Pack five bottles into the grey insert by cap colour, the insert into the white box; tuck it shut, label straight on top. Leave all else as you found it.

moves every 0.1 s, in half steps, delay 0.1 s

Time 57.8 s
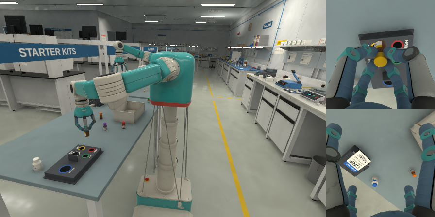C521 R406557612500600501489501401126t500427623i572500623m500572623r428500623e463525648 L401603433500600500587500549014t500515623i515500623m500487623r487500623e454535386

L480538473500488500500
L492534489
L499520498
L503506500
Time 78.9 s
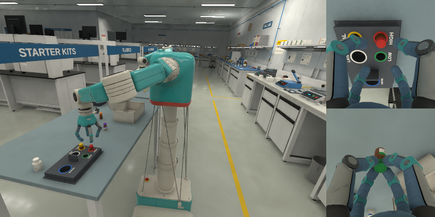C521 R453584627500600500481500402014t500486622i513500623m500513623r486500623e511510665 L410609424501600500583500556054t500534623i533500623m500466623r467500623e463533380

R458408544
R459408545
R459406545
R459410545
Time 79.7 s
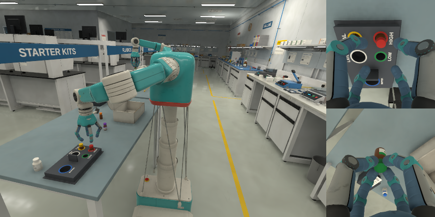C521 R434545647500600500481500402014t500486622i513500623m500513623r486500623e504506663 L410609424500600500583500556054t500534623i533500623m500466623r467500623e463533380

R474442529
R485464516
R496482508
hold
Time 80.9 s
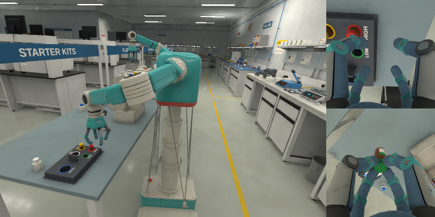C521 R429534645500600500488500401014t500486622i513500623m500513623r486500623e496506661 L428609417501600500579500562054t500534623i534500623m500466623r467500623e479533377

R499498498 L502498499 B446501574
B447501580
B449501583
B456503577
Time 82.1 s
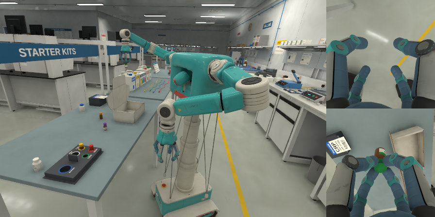C521 R419534603500600500527500404014t500486622i513500623m500513623r486500623e477506643 L505609391501600500549500587054t500534623i534500623m500466623r467500623e571533375

B525507548
B529508550
B531509553
B532510557
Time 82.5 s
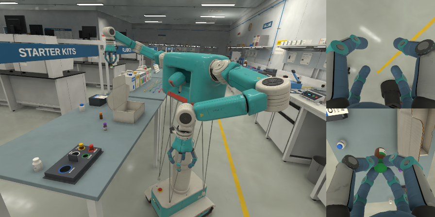C521 R396534570500600500546500411014t500486622i513500623m500513623r486500623e446506623 L522609379501600500531500595054t500534623i534500623m500466623r467500623e588533377

R500498497 B532512558
L502498499 B532514556
B530516554
B528517550
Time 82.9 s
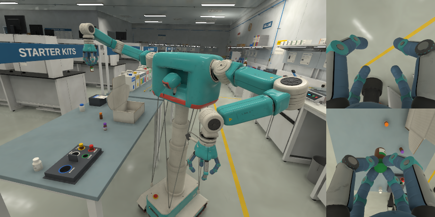C521 R375534527500600500565500424014t500486622i513500623m500513623r486500623e413506590 L541609370501600500509500600054t500534623i534500623m500466623r467500623e607533383

B526519543
R501496502 B523521535
B518522527
L500498500 B514524516
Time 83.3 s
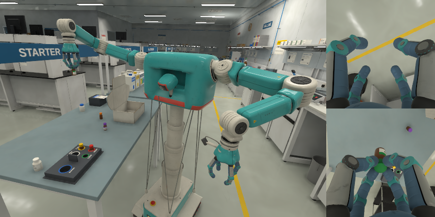C521 R366534490500600500578500437014t500486622i513500623m500513623r486500623e390506557 L558609366501600500490500599054t500534623i534500623m500466623r467500623e621533391

R502498506 B509525503
B504526492
R502496509 L501496504
hold
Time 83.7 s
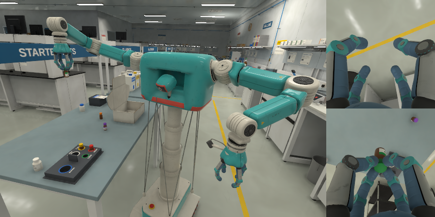C521 R363534479500600500580500440014t500486622i513500623m500513623r486500623e383506543 L561609364501600500486500599054t500534623i534500623m500466623r467500623e624533393

hold
Ri484501491r516501491
hold
hold
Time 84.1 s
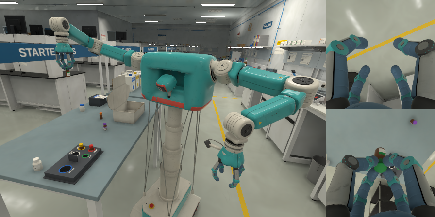C521 R363534482500600500579500439014t500486622i513500623m500513623r486500623e384506547 L559609363501600500487500599054t500534623i534500623m500466623r467500623e622533391

R501496502
hold
hold
hold
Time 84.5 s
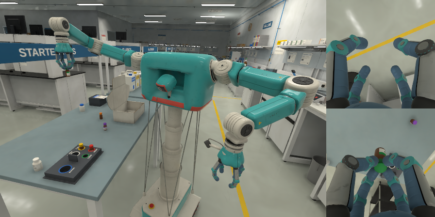C521 R363534482500600500579500439014t500486622i513500623m500513623r487500623e384506546 L559609363501600500487500599054t500534623i534500623m500466623r467500623e622533391

R507506492i484501491r516501491 B500500500
R514516482500502500500i484501491r516501491
R521532462500506500500i484501491r516501491
R534544445500506500500i484501491r516501491 L505498504
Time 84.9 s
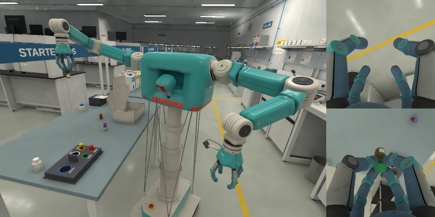C521 R364537479500600500578500437014t500486622i513500623m500513623r487500623e384507546 L557609362501600500488500599054t500534623i534500623m500466623r467500623e621533389

R547552435500506500500i484501491r516501491 L509496506
R549558431500506500500i484501491r516501491
R545562429500508500500i484501491r516501491 L499498498
R545564429500508500500i484501491r516501491
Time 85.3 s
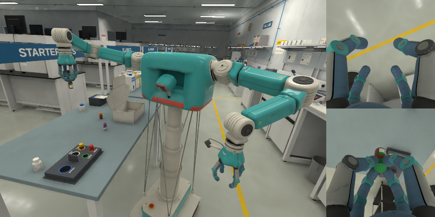C521 R374549465500600500575500434014t500486622i513500623m500513623r487500623e381513536 L559609363501600500488500599054t500534623i534500623m500466623r467500623e622533391

R546562434500510500500i484501491r516501491
R548562434500510500500i484501491r516501491 L500496503
R544560435500508500500i484501491r516501491
R543562431500508500500i484501491r516501491 L497498500
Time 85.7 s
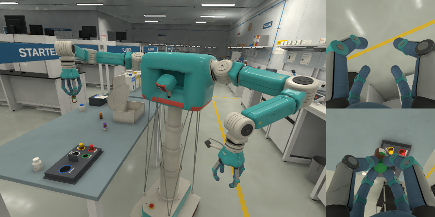C521 R385564450500600501571500429014t500486622i513500623m500513623r487500623e380521522 L559609364501600500487500599054t500534623i534500623m500466623r467500623e622533391

R545562429498508501500i484501491r516501491e513534430
R548560430498508501500i484501491r516501491e518534430
R548560430498508501500i484501491r516501491e522532429
R546562431500508500500i484501491r516501491
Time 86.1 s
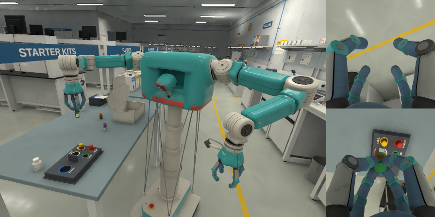C521 R394578434500600500567501425014t500486622i513500623m500513623r487500623e383529507 L559609363501600500487500599054t500534623i534500623m500466623r467500623e622533391

R546560428499508498500i484502491r516502491
R545560429499508498500i484502491r516502491
R544560432498508501500i484502491r516502491
R546562434498508501500i484502491r516502491
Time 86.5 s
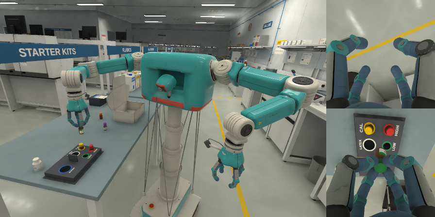C521 R404592418501600500562500421014t500486622i513500623m500513623r487500623e391537491 L559609363501600500487500599054t500534623i534500623m500466623r467500623e622533391

R536564448498506501500i484502491r516502491
R524566465500504500500i484502491r516502491
R511552484i484502491r516502491
R504534495i484502491r516502491
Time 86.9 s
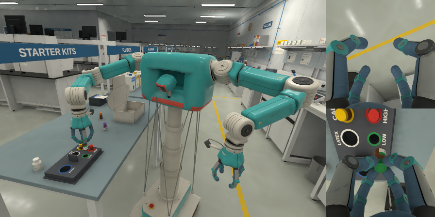C521 R411607408500600501559500419014t500486622i513500623m500513623r487500623e400544479 L559609363501600500487500599054t500534623i534500623m500466623r467500623e622533391

R501514502498500501500i484502491r516502491
R501502502i484502491r516502491
Ri484502491r516502491
Ri484502491r516502491
Ri484502491r516502491
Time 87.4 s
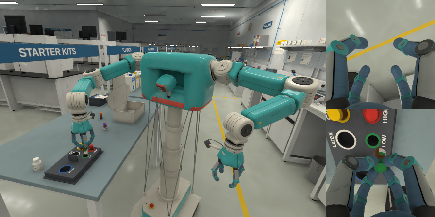C521 R411610408500600500559500419014t500486622i513500623m500513623r487500623e402547479 L559609363501600500487500599054t500534623i534500623m500466623r467500623e622533391

Ri484502491r516502491
Ri484502491r516502491
R502496503i484502491r516502491
Ri484502491r516502491
R501496502i484502491r516502491
Ri484502491r516502491
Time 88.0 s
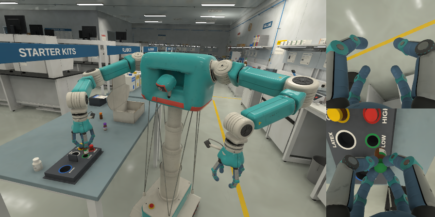C521 R411610408500600500559500419014t500486622i513500623m500513623r487500623e402547479 L559609363501600500487500599054t500534623i534500623m500466623r467500623e622533391

Ri484502491r516502491
R500498503i484502491r516502491
R498502507i484502491r516502491
R494504509i484502491r516502491
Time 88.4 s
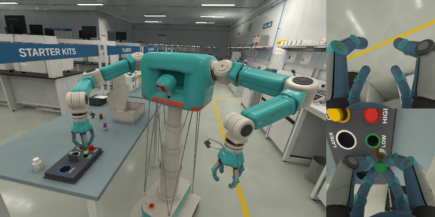C521 R411610408500600500559500419014t500486622i513500623m500513623r487500623e402547479 L559609363501600500487500599054t500534623i534500623m500466623r467500623e622533391

R494504509i484502491r516502491
R494504509i484502491r516502491
R494504509i484502491r516502491
R494504509i484502491r516502491
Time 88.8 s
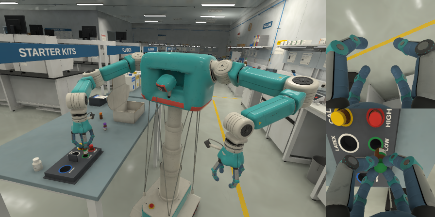C521 R409611410500600500559500419014t500486622i513500623m500513623r487500623e401547481 L559609363501600500487500599054t500534623i534500623m500466623r467500623e622533391

R496504508i484502491r516502491
R495504506i484502491r516502491
R495504506i484502491r516502491
R496506505i484502491r516502491
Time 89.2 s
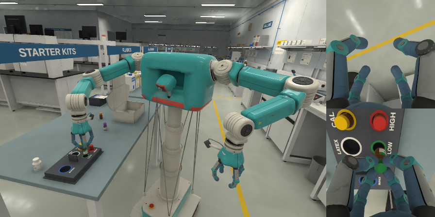C521 R408613411500600500559500419014t500486622i513500623m500513623r487500623e400548482 L559609363501600500487500599054t500534623i534500623m500466623r467500623e622533391

R501508504i484502491r516502491
R501508502i484502491r516502491
R501508502i484502491r516502491
R500508503i484502491r516502491
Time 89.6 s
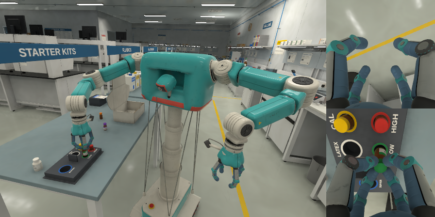C521 R408615412500600500559500419014t500486622i513500623m500513623r487500623e400549482 L559609363501600500487500599054t500534623i534500623m500466623r467500623e622533391

R500508503i484502491r516502491
R500508503i484502491r516502491
R501508502i484502491r516502491
R501508502i484502491r516502491
